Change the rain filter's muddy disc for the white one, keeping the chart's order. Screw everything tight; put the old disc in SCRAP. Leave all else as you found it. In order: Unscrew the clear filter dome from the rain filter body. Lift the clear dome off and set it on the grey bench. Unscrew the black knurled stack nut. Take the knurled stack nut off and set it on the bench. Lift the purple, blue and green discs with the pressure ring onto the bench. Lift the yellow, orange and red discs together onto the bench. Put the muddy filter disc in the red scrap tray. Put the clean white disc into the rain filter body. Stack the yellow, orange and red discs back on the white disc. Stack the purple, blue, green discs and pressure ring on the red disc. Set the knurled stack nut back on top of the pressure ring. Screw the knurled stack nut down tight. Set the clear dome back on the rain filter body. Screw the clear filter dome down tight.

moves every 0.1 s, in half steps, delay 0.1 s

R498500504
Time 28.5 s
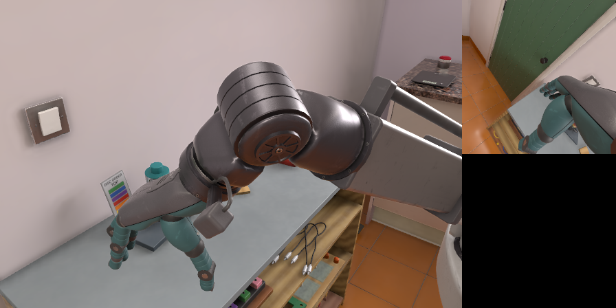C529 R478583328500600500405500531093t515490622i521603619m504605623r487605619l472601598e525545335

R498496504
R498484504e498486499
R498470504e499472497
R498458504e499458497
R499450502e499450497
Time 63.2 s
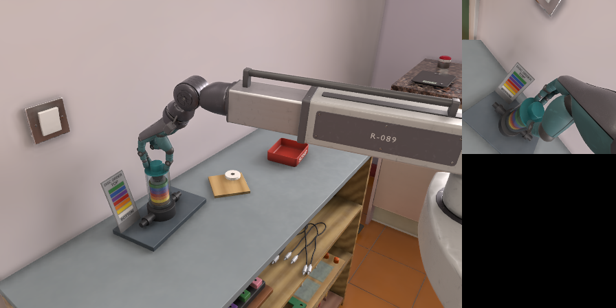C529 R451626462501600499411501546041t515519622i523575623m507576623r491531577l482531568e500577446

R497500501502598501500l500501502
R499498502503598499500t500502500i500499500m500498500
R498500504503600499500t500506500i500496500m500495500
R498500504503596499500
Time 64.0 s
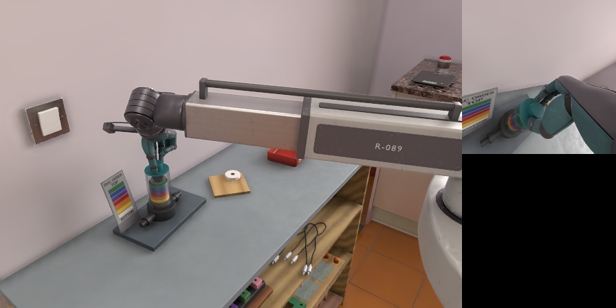C529 R450626462500600500504500600029t515525622i523570623m506569623r492531578l482532570e478578429

R500500500499470497500i500496500m500501500
R500500500498448499500t501503499i500499500m500498499
R500500500498426499500t501510497i500496499m500494498r500500498l500500499
R500500500500410500500t501516495i499493498m500491497r500499496l501499497
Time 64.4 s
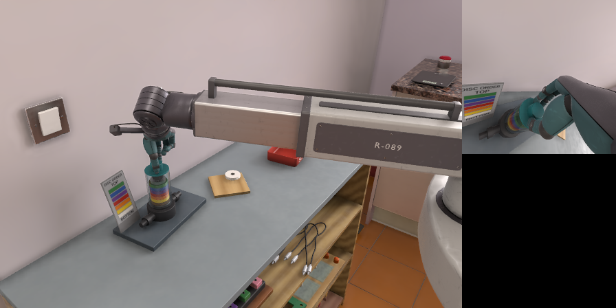C529 R450626462501600500477500597029t515525622i524569623m506569623r492531578l482532570e483577429

R499500502500402500500t501518495i499490498m500489497l502499496
R501500503499400502500r500499496l502499496
R501500503497400501500t501517495r500499496l501499496
R501500503497402501500r500499496l501499496
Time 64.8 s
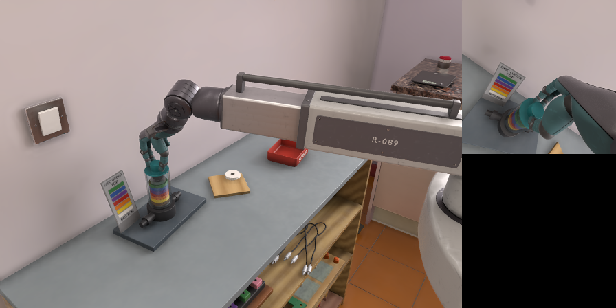C529 R450626462501600500420500560026t516527622i524568623m506567623r492530574l483531565e497577438

R499502502498402499500r500499496l501499496
R499502502498400499500r500499496l501500497
R499502502497400501500r500499496l501500498
R499502502497402501500r500499496l500500498
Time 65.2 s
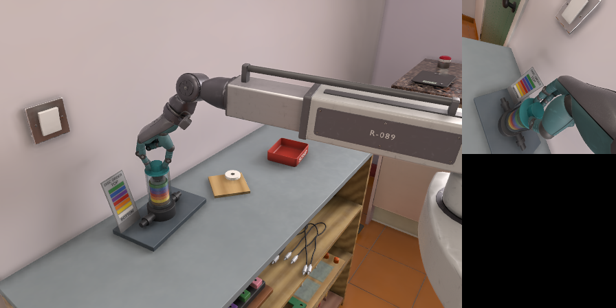C529 R450626462501600501400501493026t516526622i524567623m506567623r492529570l484530560e500577454

R499502502496400498500
R499502502496404498500r500500496l500501499
R498498504496430498500
R499494502498458499500
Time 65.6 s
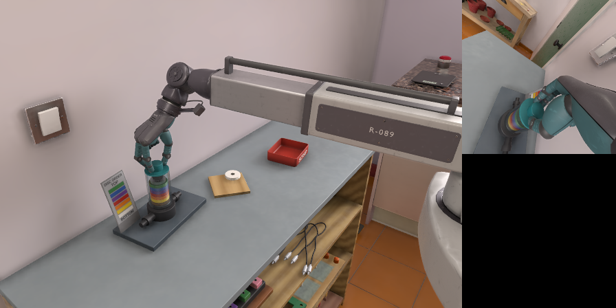C529 R450626462500600501427500432026t515526622i524567623m506567623r492528566l483530558e491577469

R501492503498482499500
Rr500500497l500501500
hold
R500500500
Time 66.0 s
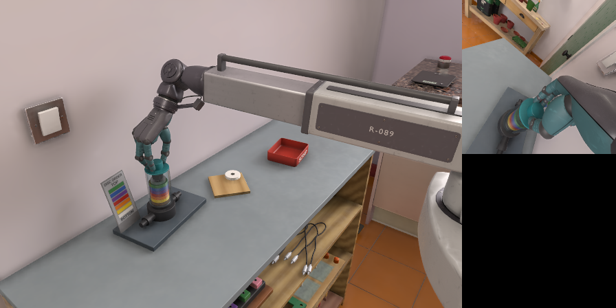C529 R450625462500600500436500424026t515526622i524567623m506567623r492528564l483531557e487576473

hold
hold
R499494502500510500500
R499488502500520500500
R500476500500524500500
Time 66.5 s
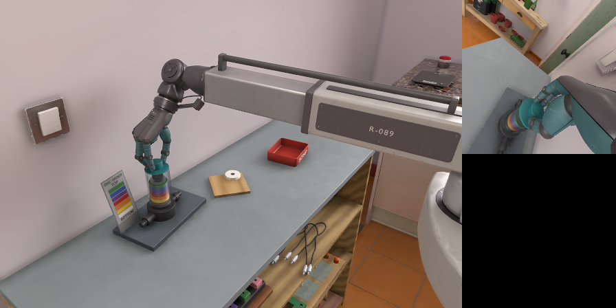C529 R450624462500600500432500427026t515526622i524567623m506567623r492528564l483531557e488576473

R500462500500522500500
R499442502500516500500
R499426502500510500500
R498414499500506500500
